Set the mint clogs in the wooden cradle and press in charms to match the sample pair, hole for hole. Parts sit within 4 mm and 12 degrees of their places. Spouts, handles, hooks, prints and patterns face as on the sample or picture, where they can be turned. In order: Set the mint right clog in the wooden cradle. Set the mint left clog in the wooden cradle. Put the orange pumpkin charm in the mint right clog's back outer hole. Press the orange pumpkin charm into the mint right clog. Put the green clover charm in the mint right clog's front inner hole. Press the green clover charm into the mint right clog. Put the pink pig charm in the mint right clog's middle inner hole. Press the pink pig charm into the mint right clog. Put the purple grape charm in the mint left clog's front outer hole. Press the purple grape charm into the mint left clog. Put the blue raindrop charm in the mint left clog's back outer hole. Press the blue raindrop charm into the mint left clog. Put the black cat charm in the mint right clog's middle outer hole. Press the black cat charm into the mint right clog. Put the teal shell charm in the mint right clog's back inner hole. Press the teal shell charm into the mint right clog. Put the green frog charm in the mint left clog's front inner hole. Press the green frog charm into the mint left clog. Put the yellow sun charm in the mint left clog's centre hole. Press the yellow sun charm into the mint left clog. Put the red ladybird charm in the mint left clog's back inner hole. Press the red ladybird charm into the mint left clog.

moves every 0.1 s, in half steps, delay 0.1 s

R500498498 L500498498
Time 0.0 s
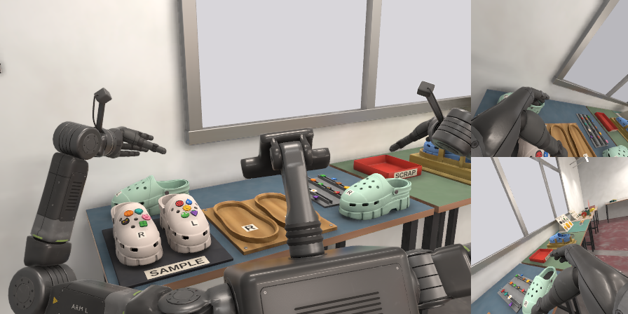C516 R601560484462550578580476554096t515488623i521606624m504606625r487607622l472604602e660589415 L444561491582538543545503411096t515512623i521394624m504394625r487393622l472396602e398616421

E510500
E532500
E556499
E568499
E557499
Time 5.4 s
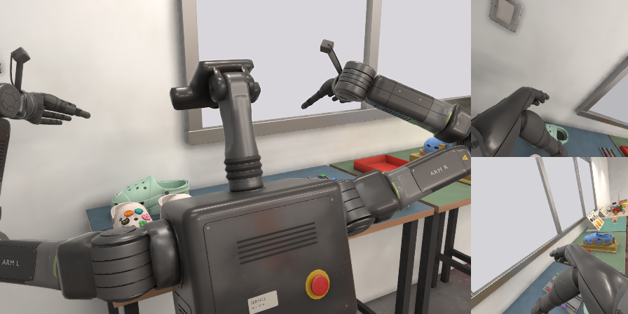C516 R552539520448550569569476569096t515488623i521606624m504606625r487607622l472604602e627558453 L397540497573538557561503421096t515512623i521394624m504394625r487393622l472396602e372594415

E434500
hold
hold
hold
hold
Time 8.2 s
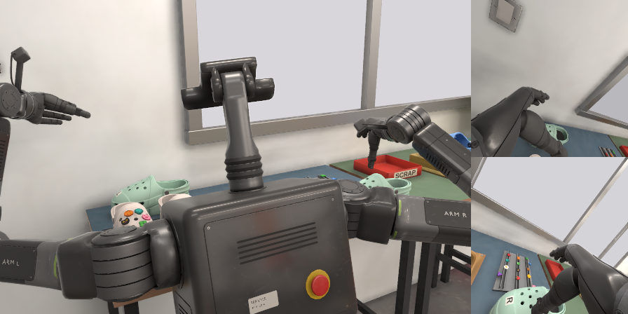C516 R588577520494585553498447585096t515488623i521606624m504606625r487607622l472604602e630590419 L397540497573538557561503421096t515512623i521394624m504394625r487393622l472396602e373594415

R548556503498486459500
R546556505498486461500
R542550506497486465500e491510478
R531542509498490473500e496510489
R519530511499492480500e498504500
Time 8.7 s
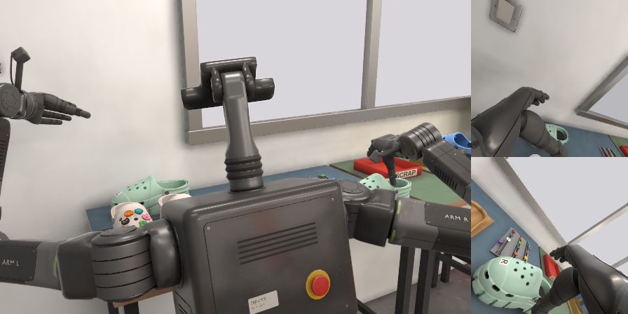C516 R600591521516584552471454584096t515488623i521606624m504606625r487607622l472604602e628593410 L397540497573538557561503421096t515512623i521394624m504394625r487393622l472396602e372594415

R509516509500496488500e502500502
R504508503499498494500
hold
R498498498
hold
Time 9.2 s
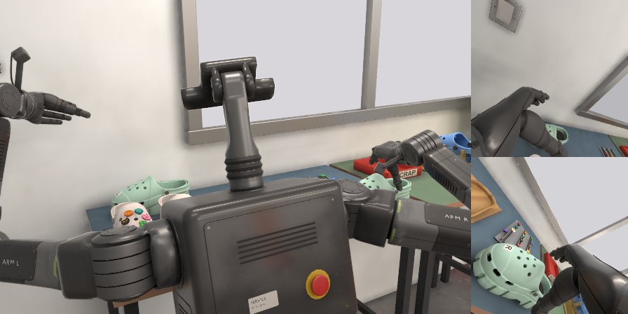C516 R603595523522583552464458583096t515488623i521606624m504606625r487607622l472604602e628593410 L397540497573538557561503421096t515512623i521394624m504394625r487393622l472396602e373594415

R500500502498500500500
R498506514494500497500
R498514528489500494500
R497526544481500491500
R496534552475500490500
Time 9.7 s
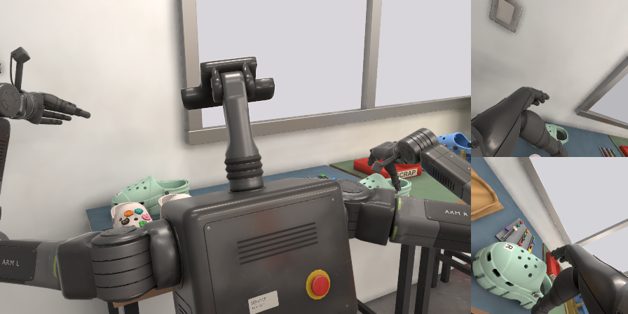C516 R603597526524585548463463585096t515488623i521606624m504606625r487607622l472604602e629591414 L397540497573538557561503421096t515512623i521394624m504394625r487393622l472396602e373594415

R499536548473500490500
R500532538475500490500
R504530527479500489500e506484556
R505528521481500489500e505492547
R505530517479500491500
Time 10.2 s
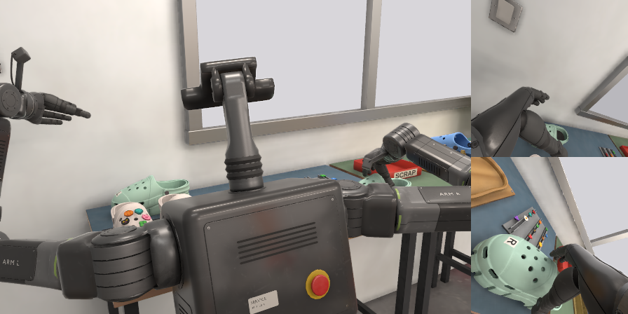C516 R603606536531590530460484590096t515488623i521606624m504606625r487607622l472604602e632583430 L397540497573538557561503421096t515512623i521394624m504394625r487393622l472396602e372594415

R506528515479500491500
R504528511483500493500
R503520509487500494500
R501510504
hold
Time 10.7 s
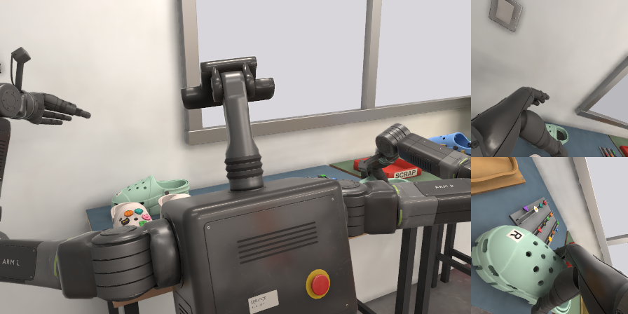C516 R605613539537591516460500592096t515488623i521606624m504606625r487607622l472604602e633581440 L397540497573538557561503421096t515512623i521394624m504394625r487393622l472396602e373594415

hold
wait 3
R501494496
hold
hold
hold
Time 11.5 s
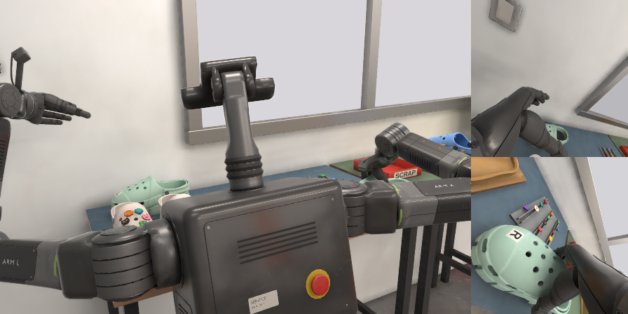C516 R605613538537591516460500592096t515488623i521606624m504606625r487607622l472604602e633581441 L397540497573538557561503421096t515512623i521394624m504394625r487393622l472396602e373594415

Rt500503501i500497501m500497500r500497500l500498501
Rt500505501i500495501m500495500r500495500l500497502
Rm500495500r500495500
Rt500505500i500494500m500495500r500495500
Rt500506500i500495500m500495500r500495500l500497502
Rt500506500i500495500m500495500r500495500l500496502
Rt500506500i500495500m500495500r500495500
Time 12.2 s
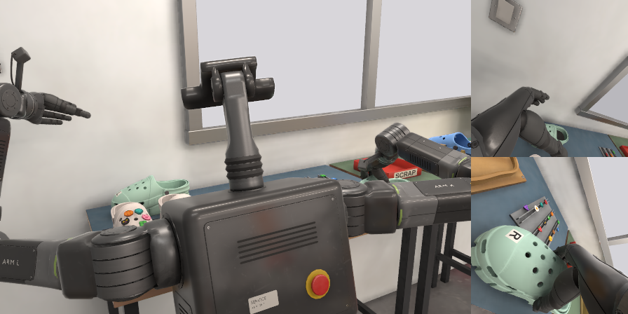C516 R605613538537591516460500592087t515496624i521597625m504599625r488599622l472601604e633581441 L397540497573538557561503421096t515512623i521394624m504394625r487393622l472396602e373594415

Rt500501500i500495500m500500501r500499500l500498501
Rt499504501i500499500m500499500l500497501
Rt499513501i500497501m500497500r500499500l501494502
Rt500521501i500493501m500495500r500498500
Rt501524500i500488501m500493500r500496500l500498501
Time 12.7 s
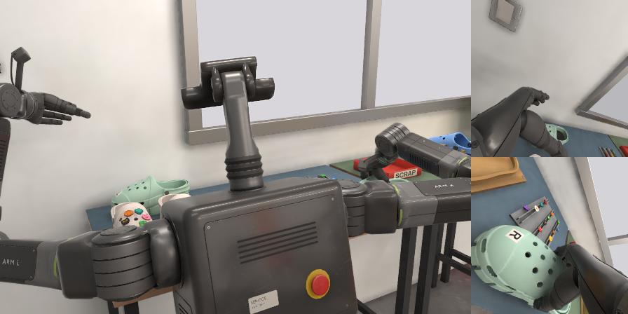C516 R605613538537591516460500592082t515499624i521594625m504597625r487597621l473593607e633581441 L397540497573538557561503421096t515512623i521394624m504394625r487393622l472396602e373594415

hold
Rt500522500r500495501
Rm500493500
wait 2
R496482497500498500500
R489468494500496500500
R471456491502488500500
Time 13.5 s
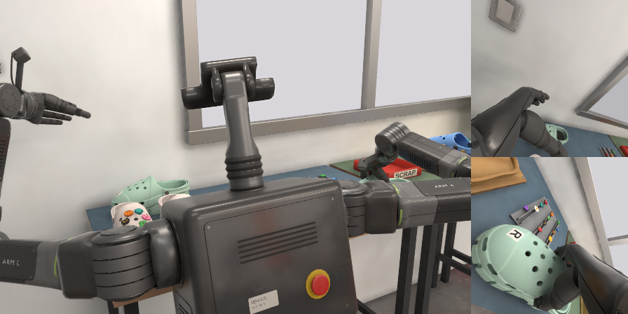C516 R605611539537591516459500591080t516500624i521594625m504597625r487597622l472592608e633581441 L397540497573538557561503421096t515512623i521394624m504394625r487393622l472396602e373594415

R450456484502478500500
R428460481500470500500
R412464478500464500500r501497500e498508526
R404472477500458500500e497510532
R403476475500458500500e497510534
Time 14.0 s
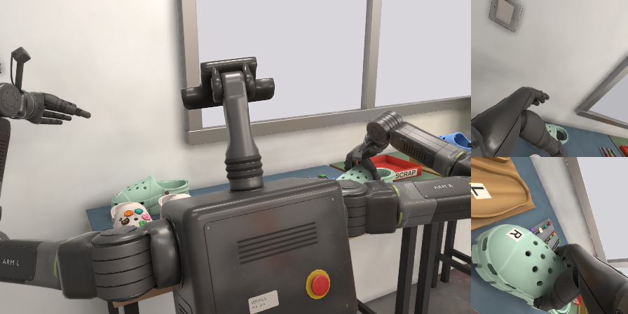C516 R590603535533591524441500581080t516500624i521594625m504597625r487597622l472592608e632581444 L397540497573538557561503421096t515512623i521394624m504394625r487393622l472396602e373594415

R403480475500458500500
R401484475500456502500
R401486475500456502500
R402488477500458502500
R401490475500458500500
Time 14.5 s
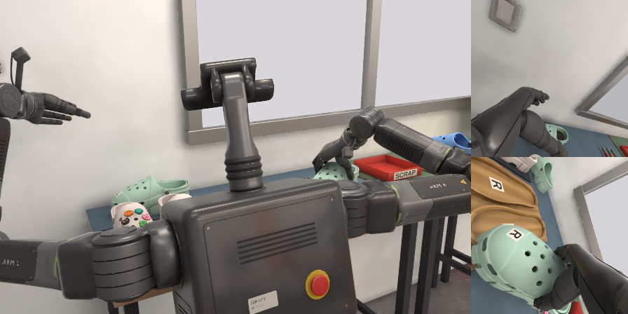C516 R566599530522591534416500555080t516500624i521594625m504597625r488597621l472592608e631582453 L397540497573538557561503421096t515512623i521394624m504394625r487393622l472396602e372594415

R402490477500458500500
R400490476500456500500
R402492477500456502500
R402492477500458502500
R402492477500458502500t498521500r501496501
